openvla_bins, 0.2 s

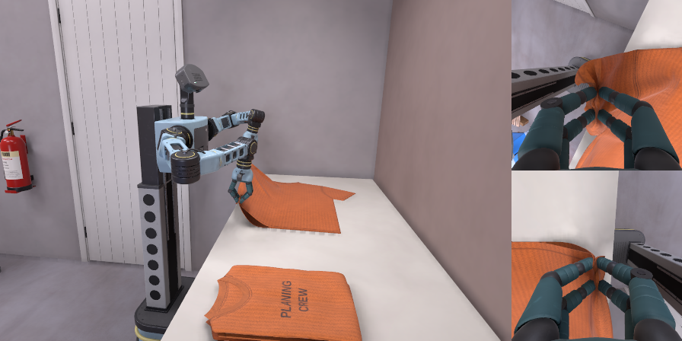R -65 116 1323, -13 96 26, -98 -16 9, 0, tips 18 -9 128, 19 7 128, -19 8 128, -19 -8 128. L -57 -84 1769, -28 92 27, 93 20 30, 1, tips 19 10 128, 19 -8 128, -19 -8 129, -19 8 128. Base. Camera 544, 1 -97 -24

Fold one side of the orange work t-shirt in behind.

124 125 128 128 128 130 0 128 128 128 128 128 128 128 128 128 128 128 128 126 123 127 128 130 130 0 128 128 128 128 128 128 128 128 128 128 128 128 128 128 128
